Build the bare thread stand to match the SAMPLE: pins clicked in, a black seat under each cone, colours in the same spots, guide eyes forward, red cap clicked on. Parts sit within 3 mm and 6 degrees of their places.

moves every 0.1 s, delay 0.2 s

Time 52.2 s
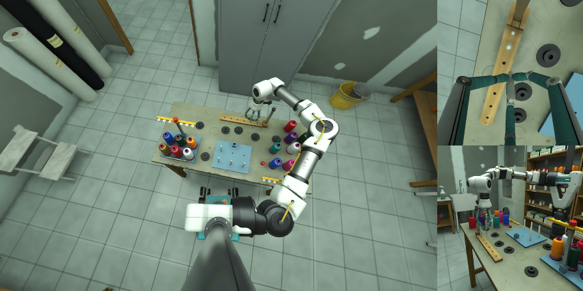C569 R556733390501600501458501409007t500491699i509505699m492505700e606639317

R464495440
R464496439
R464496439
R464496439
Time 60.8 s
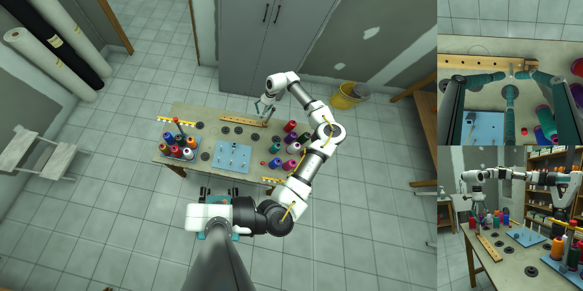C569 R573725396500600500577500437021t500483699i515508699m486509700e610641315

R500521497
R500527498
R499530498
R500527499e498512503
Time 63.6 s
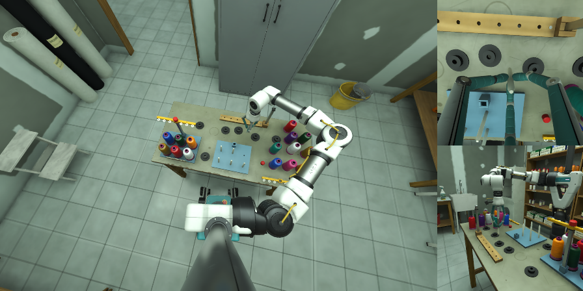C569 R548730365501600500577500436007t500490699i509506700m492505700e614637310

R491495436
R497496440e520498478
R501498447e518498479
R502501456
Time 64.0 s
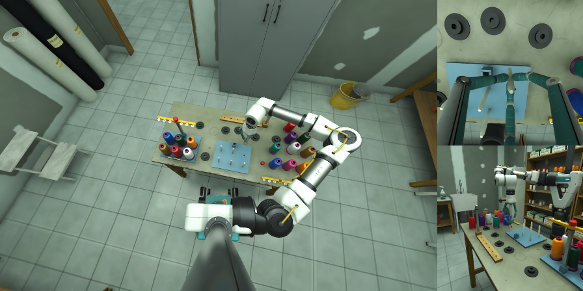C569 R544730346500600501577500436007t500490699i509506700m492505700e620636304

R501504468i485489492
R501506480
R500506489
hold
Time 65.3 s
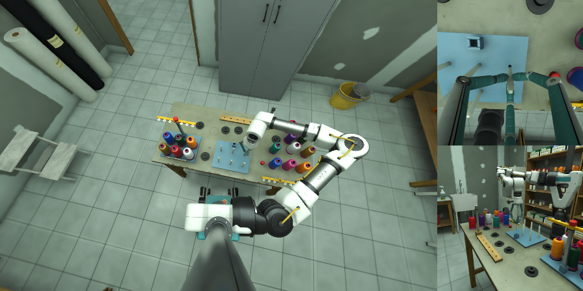C569 R545736332500600497577498436007t500490699i510504699m493504699e623639301

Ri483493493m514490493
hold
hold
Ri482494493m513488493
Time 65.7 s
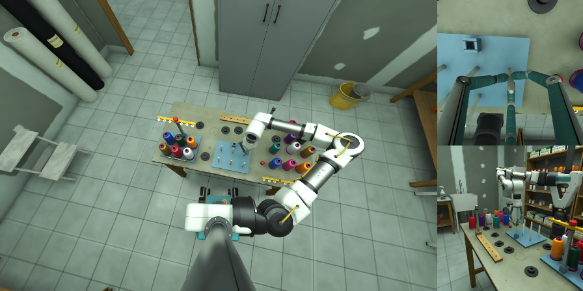C569 R545739333501600497577497437007t500490699i511503699m494506699e622641303

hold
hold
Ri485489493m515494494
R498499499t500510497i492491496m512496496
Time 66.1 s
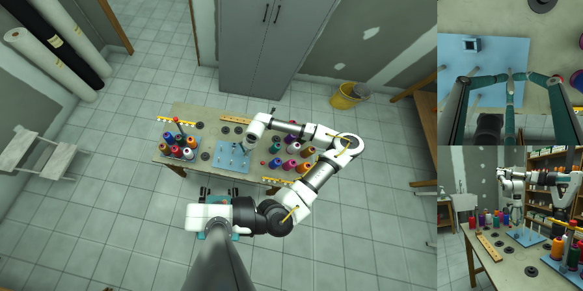C569 R545739333501600497577497437000t500493698i503506697m496500697e622641303

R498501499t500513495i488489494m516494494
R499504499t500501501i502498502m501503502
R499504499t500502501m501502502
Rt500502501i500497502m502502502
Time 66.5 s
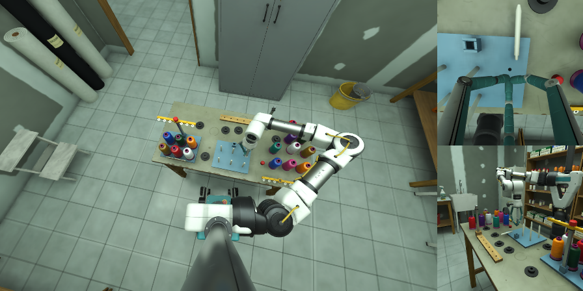C569 R545739333501600497577497437000t500493698i502505697m496500697e622641303

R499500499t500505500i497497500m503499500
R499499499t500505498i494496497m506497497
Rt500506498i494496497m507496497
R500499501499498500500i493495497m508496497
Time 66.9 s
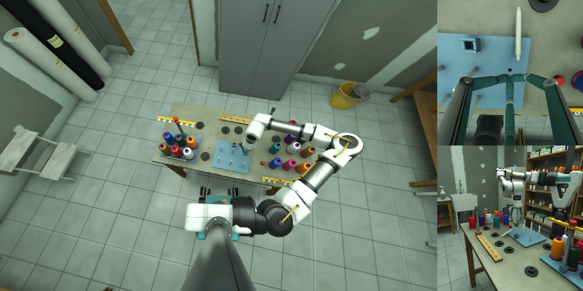C569 R545740332501600497577497437000t500494700i505504700m495502700e622641303

R501498505498496501500i494496498
R504499510497493502500t500501499i498498499m503499499
R506499516496490503500t500491500i508504500m493505500
R509499521494486504500t500482500i516508500m485509500
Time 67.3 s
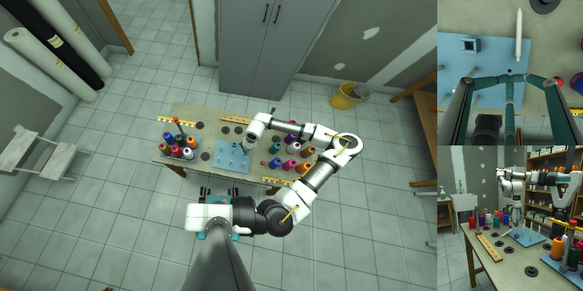C569 R546740334500600495580497440000t500494700i505503700m495502700e622642303

R510499525493483505500t500482500i516509500m484510500
R511499528492481506500
R511499528492480506500t500497500
R511500527492481505500
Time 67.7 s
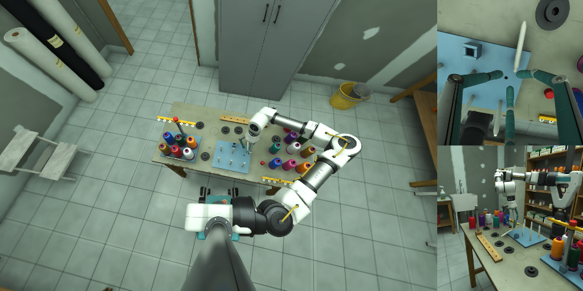C569 R549740342496599486590497456036t500475699i521512700m479512700e622644303

R510501524493483504500
R508504520494486503500
R506507516495489502500
R503509511497492501500
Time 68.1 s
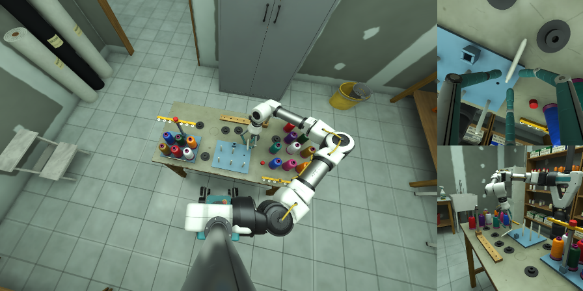C569 R553741350495597476597499475038t500475700i522512700m478513700e619647307

R502510506498495501500
R500506502
R500503500
Re499498501
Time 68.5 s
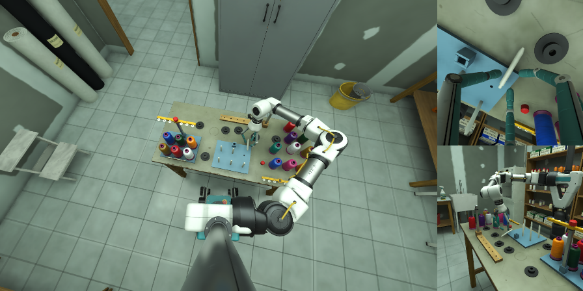C569 R554744352495596472598500482038t500475700i522513700m478513700e616649310

hold
hold
hold
hold
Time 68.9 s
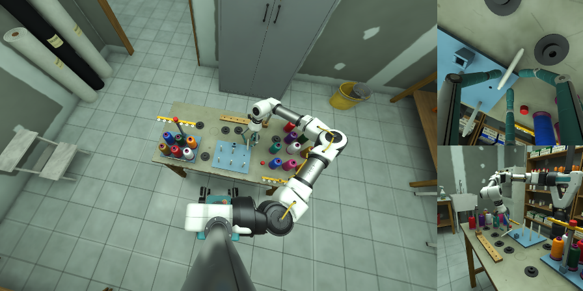C569 R554745352495596472598500482038t500475700i522513700m478513700e616648310

R499503498
R499508497
R499514495
R499516493
R499514493
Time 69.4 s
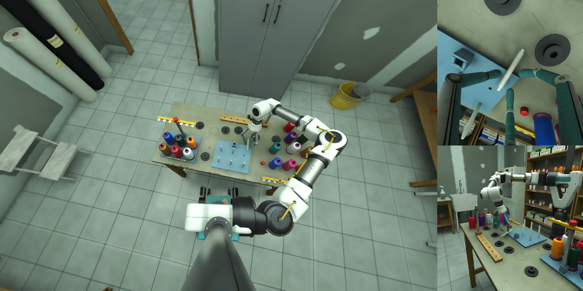C569 R554747352495596473598500482038t500475700i522513700m478513700e616650310

R498510495500500499500t500503500i497499500m502498500
R499506497t500505500i495497500m504497500
Rt500505500m504497500
R499502499t500505500i496497500m505498500
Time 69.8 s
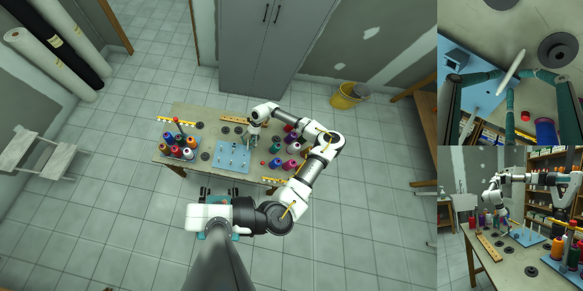C569 R554752350496596472598499482031t500479700i518511700m481511700e616651310

Rt500505500i495497500m505498500
R499501499t500505500m505498500
R499501499t500505500i495498500m504497500
Rt500505500i495497500m504497500
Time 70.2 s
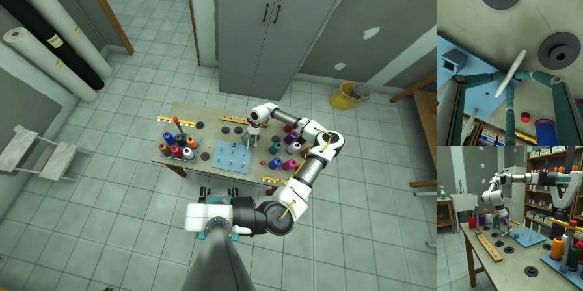C569 R554752350496596472598500482019t500484700i513508700m486508700e616652311

R500502499t500501500m504497500
Rt500501499i499499499m501499499
Rt500506498i494496497m505496497
Rt500509497i492494496m508495496
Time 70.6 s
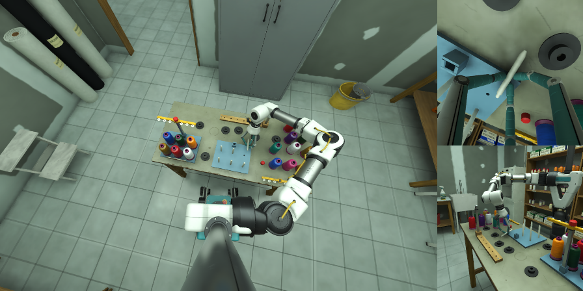C569 R554752351495596473598500483015t500485700i511507700m489507700e616652311

Rt500508498
Ri496494498m504495499
Rm502495499
R500497498i497494498
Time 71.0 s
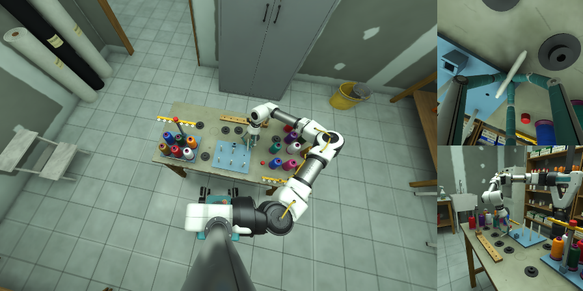C569 R554752351495596473598500482010t500486699i507506698m492506698e616652311

R500491498m502494499
R498482498t500508498i498493499
R496473499
R487471501501504499500
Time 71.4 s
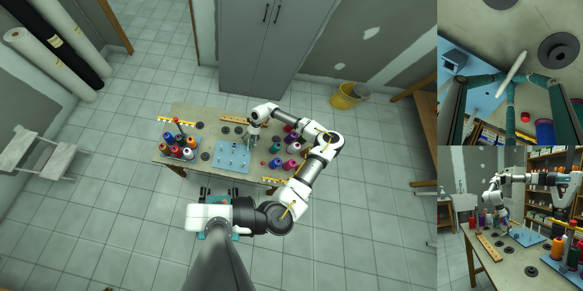C569 R554750350496596472598500482010t500486699i507506698m492506699e616651310

R475475503503508498500i494496498m505496498
R460482504505513498500e486489512
R449489506507517497500e480491517
R443494506508520497500e475492520
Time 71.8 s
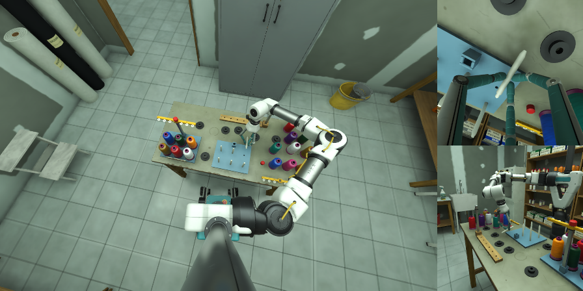C569 R547742352495597476597499475010t500486699i507506699m492506699e614647312

R440497507508521497500i497494498e468494524
R439498508508521497500e465493524
R438499507507521496500e459494526
R438499508507521496500i496495498e454494526
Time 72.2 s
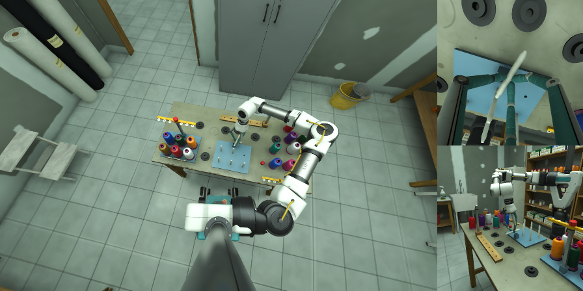C569 R528741355495599486588498453009t500486699i506506699m493506699e603644320

R440500508507521495500e450493525
R444502507507520496500
R450507505507517496500
R462514504505513497500
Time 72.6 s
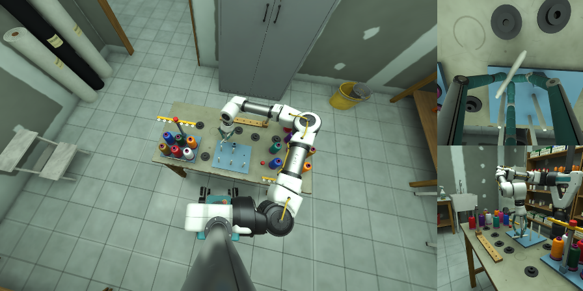C569 R508742359498600494574498432009t500486699i506506699m493506699e587642329

R475522502503508498500
R488529501502505499500
R495531499501502500500
R498528499
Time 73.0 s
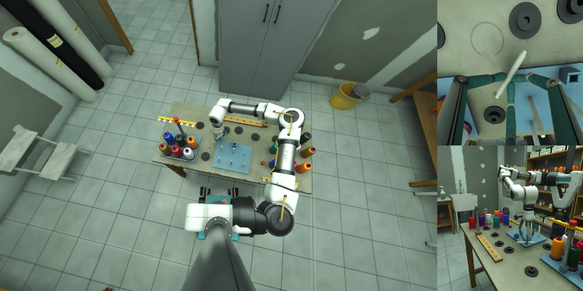C569 R499748361501600499565498424009t500486699i506506699m493506699e576644333

R499521499
R500516499
hold
hold
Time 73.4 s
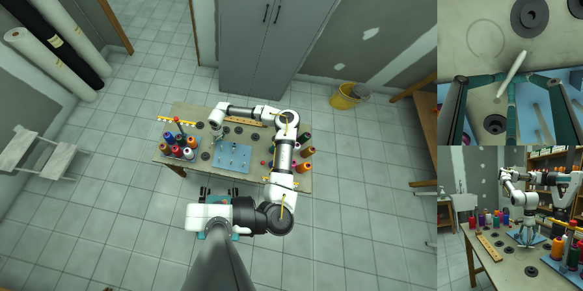C569 R498754362500600499564499423008t500486699i506506696m494506696e575648335

hold
R501507499
R500499500500500500500
R498489502500502500500
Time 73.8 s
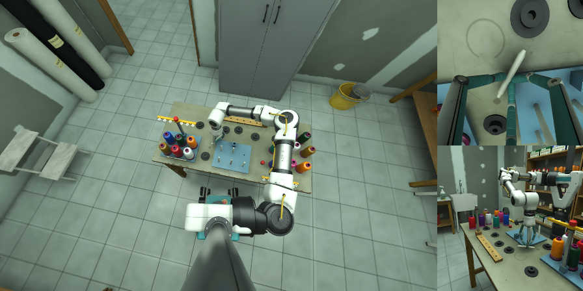C569 R497754362500600499564499423008t500486699i505506696m495506696e574648336

R495482504500506500500
R489481509500512500500
R484487514501517500500e485493503
R481494518501521500500
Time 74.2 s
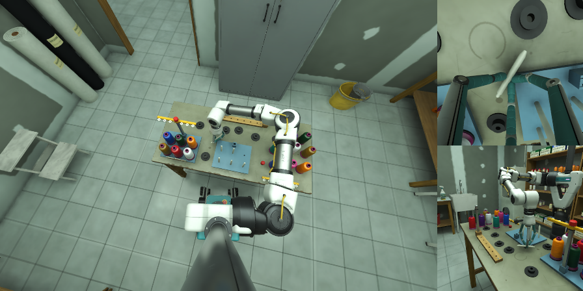C569 R496749362500600499559499420008t500486699i505506698m494506698e574645334

R479498520500523500500
R479499521500524500500
R479500520500524500500
R480503519501522500500
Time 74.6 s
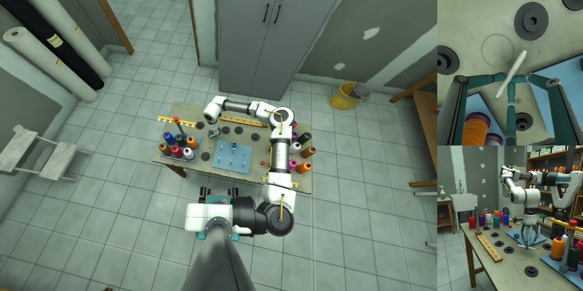C569 R490748369500600499537499407008t500486699i505506698m494506698e567645336

R482508516501519500500
R487515511501513500500
R492521506501508500500
R497521502
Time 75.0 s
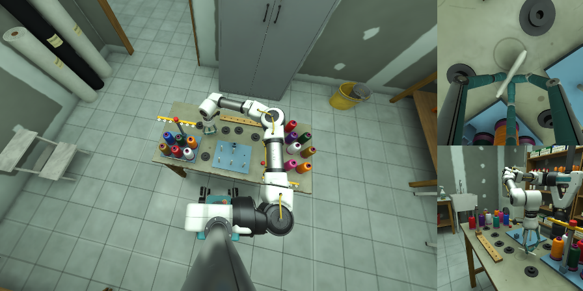C569 R484751375500600499514499401008t500486699i505506698m494506698e559649337

R499516500
R499509499
hold
hold
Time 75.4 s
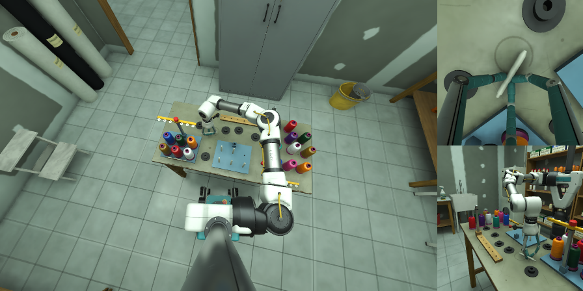C569 R484756376500600500511500401008t500487699i505507698m494507698e557652337

hold
R499502499t500502499i502497499m498497499
R499501499t500494500i510502501m490502501
R499500499t500489500i516505501m485505501
R499499499t500488501i516506502m484506502
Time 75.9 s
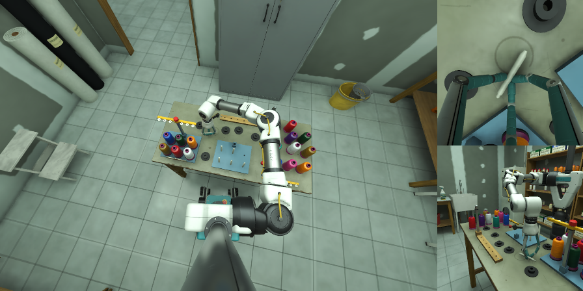C569 R484756377500600500511500401009t500487699i506507698m494507698e557652337

R500497499t500489501i514506501m487506501
R500491499t500493501i510505501m491504501
R500484499500499500500t500498501i507503501
R500478499502495502500t500502500i500500501m501500500
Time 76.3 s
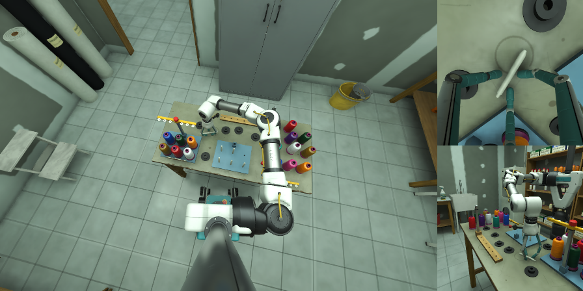C569 R484756376500600500511500401041t500473699i523513699m477513699e557652337

R501477498504489504500i498499500
R502482498506484506500t500505500i495498500m504498500
R503487498507481508500t500504500i494497499m504498500
R502493498508480508500m504498500
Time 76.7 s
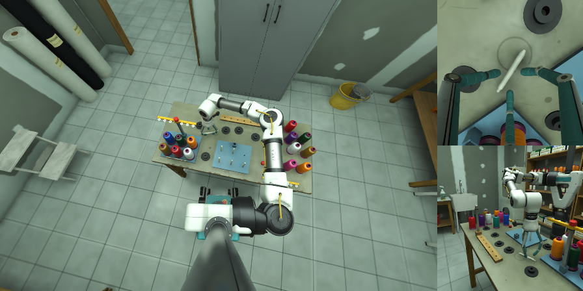C569 R484750376497600503519503402043t500474699i525514700m476514699e563647336

R502495499510479508500t500503499i496498499m503498499
R502497498511479507500t500507498i492496498m508495498
R503498498511479507500t500500501i500500501m501499500
R503499498511479507500t500498501e527504493
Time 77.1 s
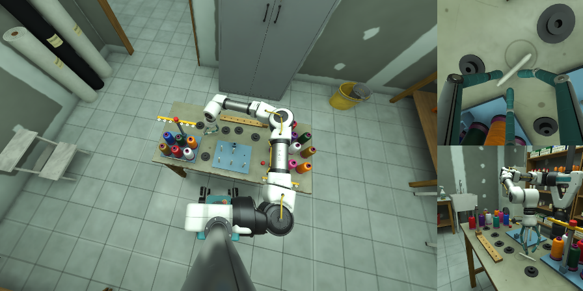C569 R484747376486598511540516410032t500479699i519511699m480511699e573647334

R503500498511479507500i504502501
R502500498510479507500
R502500499509479507500
R503500500508478508500
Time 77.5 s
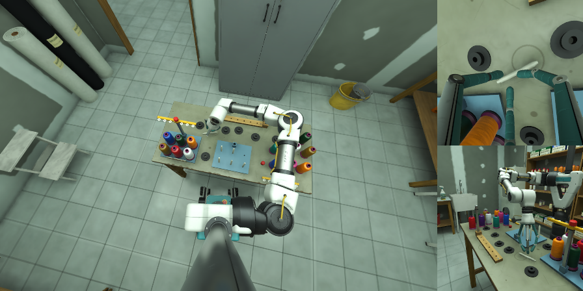C569 R485747377475595519559531425031t500478700i519511700m481511699e582648332

R504500501507478509500
R504500500506478509500
R503500501505478510500
R503500501505479511500
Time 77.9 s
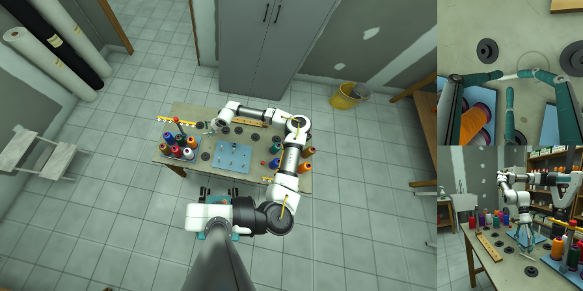C569 R485747377459589519574544449032t500478700i519511699m481511699e591655328

R503501502504479512500
R504501502503479512500
R503501502503479513500
R503501502504479514500
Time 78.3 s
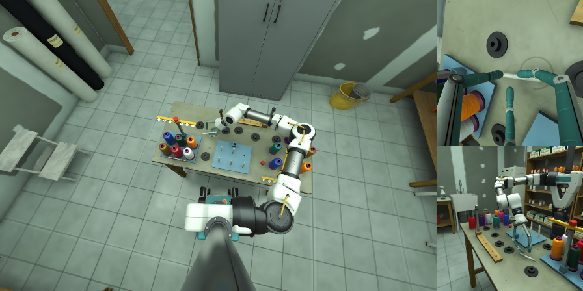C569 R485747377446584512577554467032t500478700i519511699m481511699e598666323

R503501502505480514500
R503501502505482514500
R502501501505484514500
R501501501505486512500
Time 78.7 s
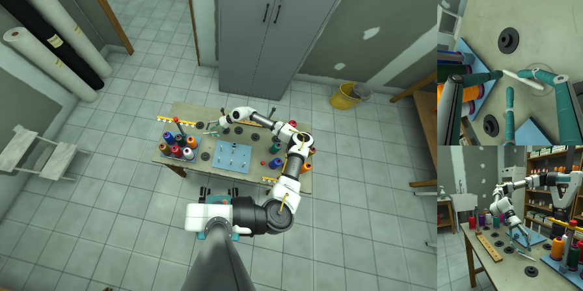C569 R485747378433574500573567488032t500478700i520511699m481511699e600679319

R501501500504489510500
R500500500503492508500
R500500499502495505500
hold
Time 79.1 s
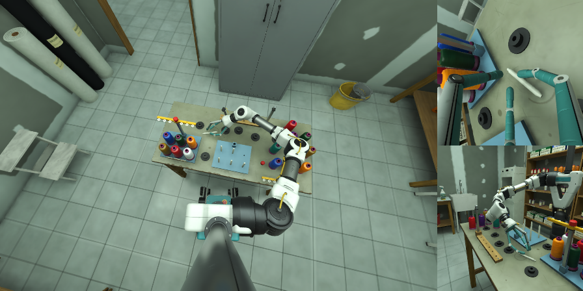C569 R485747377424564492564576503032t500478700i520511699m481511699e599687316

R499499500501499501500
hold
hold
hold
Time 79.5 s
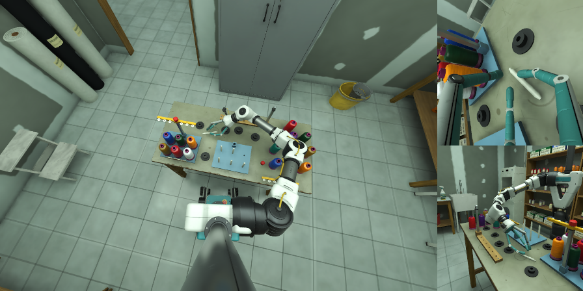C569 R485747378422562491561579506032t500478700i520511699m481511699e598688316

hold
R499504498
R499510498
R499517498
R498520498501499500500
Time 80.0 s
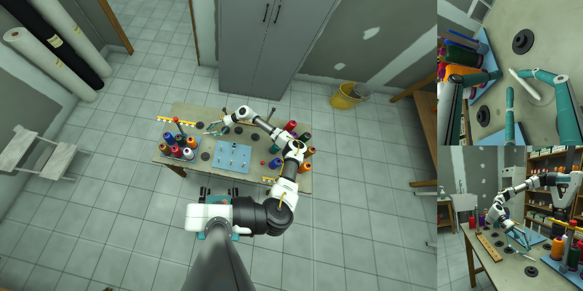C569 R485747378422562491561579506032t500478700i520511699m481511699e598689316

R498518498
R499513499t500503500i498499500m502499500
R500508499t500506500i496498500m504498500
hold
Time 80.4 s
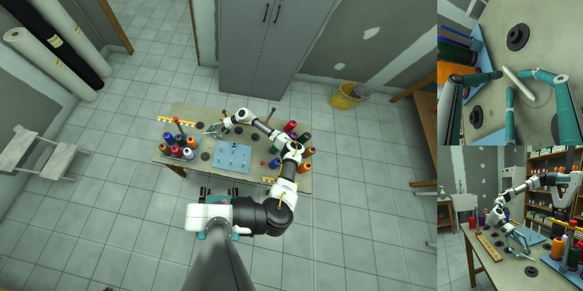C569 R485754377422562490561579507032t500478700i519511699m481511699e596692315

R501503499t500506500i496499501m504499501
Rt500506500i496499501m504499501
R501502499t500506500i496499501m504499501
Rt500506500i495499500m505499500
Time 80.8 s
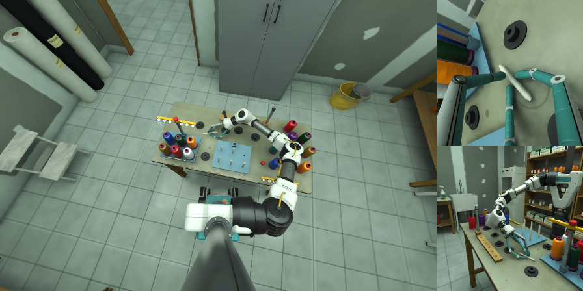C569 R486755377422561491561579508017t500487700i515506700m486506699e596693315

Rt500506500i494499500m505499500
Rt500506500i494499500m505499500
Rt500503499i496500499m504500499
R499501499t500506497i492497497m508497497
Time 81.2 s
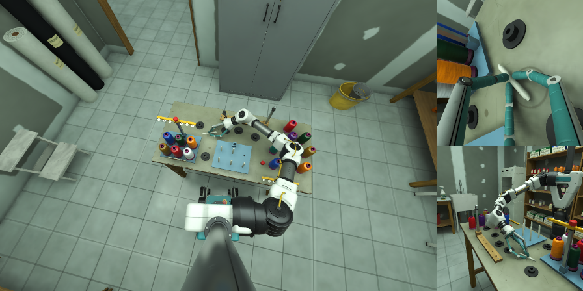C569 R486756377422561491561579508008t500492700i511504700m489504700e596693315

Ri492497496
hold
hold
hold
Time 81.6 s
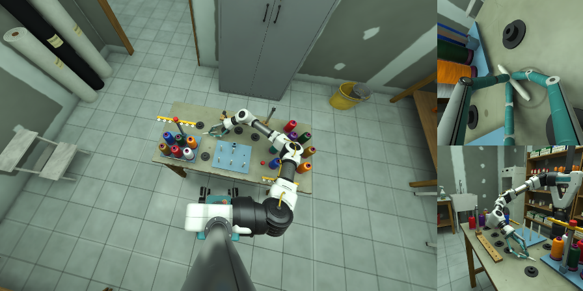C569 R486756377422561491561579508007t500493699i511504699m490504699e596693315

R500493499
R500484499e505489502
R499469500
R499458499i494498498m506498498
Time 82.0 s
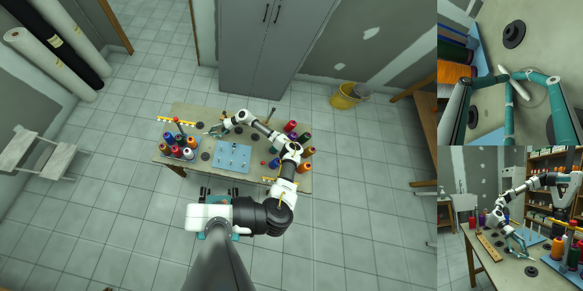C569 R486755377422562490561579507005t500495699i510504699m491503699e597692315

R499455499500500499500t500503499i495498499
R501460500500500498500t500499502i501501502m500500501
R501473501500500497500t500502502i498500502m503499501
R500486500t500502501i497499501
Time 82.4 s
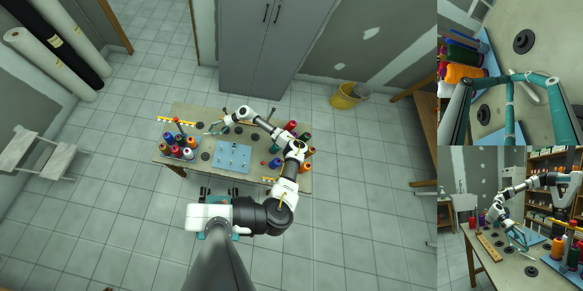C569 R486742378422562491562578507000t500496698i507503698m493503699e600684316

Ri494498500m505497500
Rt500504498i494497498m506497498
Rt500506498i493496497m507496497
Rt500505498
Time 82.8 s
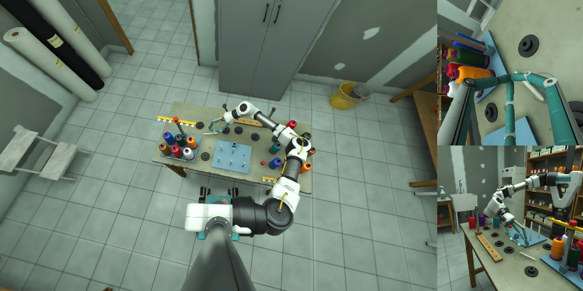C569 R487738378424564491563577507000t500496700i506504701m494504701e600682317

Rt500506498i493496497m507496497
hold
R499502498500501501500t500501499i497498498m503498498
R499505496500503503500t500491500i505502499m495502499
R499509495t500483499i512506499m488506499
R499512494t500484500i512507500m488507500
R498517495
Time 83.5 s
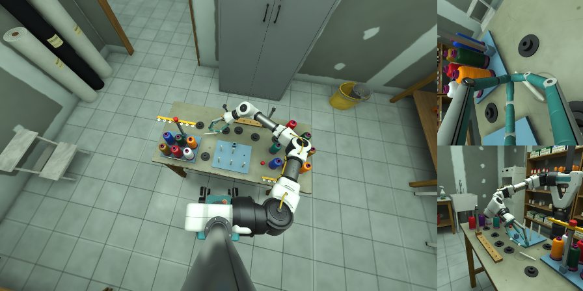C569 R486739377422562492562578506011t500488700i510506699m490506699e601684316

R497520495t500497500
R498522496
R499522497
R499521499
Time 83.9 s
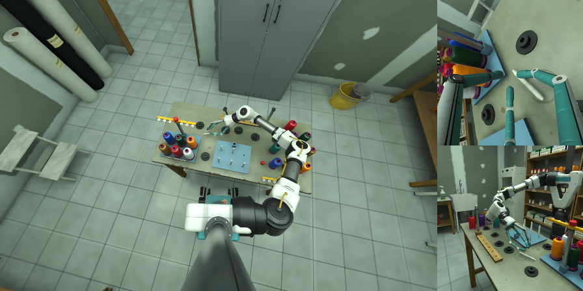C569 R486746376422562493561579506030t500478699i518510700m482511700e601688314

R499520499
R499516499
R499513499t500501500i498499500m502499500
R499510499t500505500i495497500m505497500
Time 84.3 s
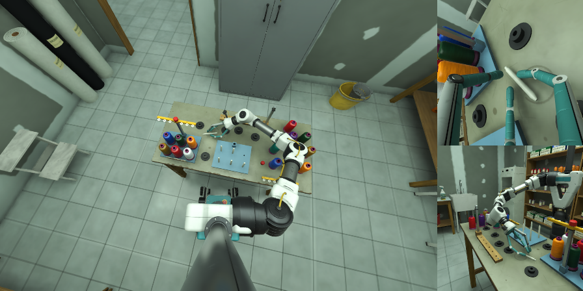C569 R486752376422562493561579506030t500478699i518510700m482511700e599691314

R500507500
R501504499t500505500i495498500m505498500
R501504499t500505500i495499500m505499500
Ri495499500m505499500
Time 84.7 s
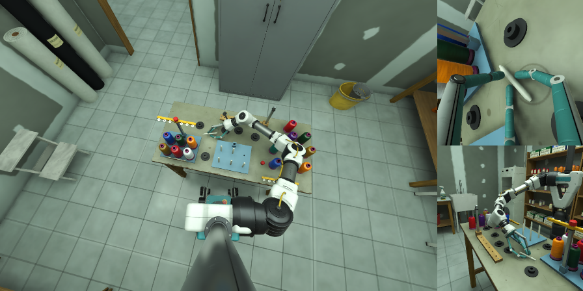C569 R486756376421562493561579506019t500483699i514506699m486506699e598693313

R500503499t500505500i495500500m505500500
Rt500505500i500503500m501503500
hold
Rt500501500i497502500m503502500
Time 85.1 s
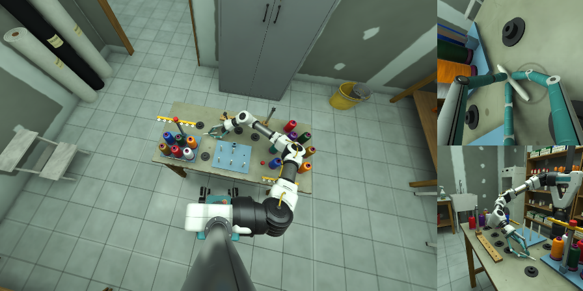C569 R486756376421562493561579506010t500489699i511503699m489503699e598693313

Rt500504498i492498498m508498498
hold
Rm508499498
Ri493500498
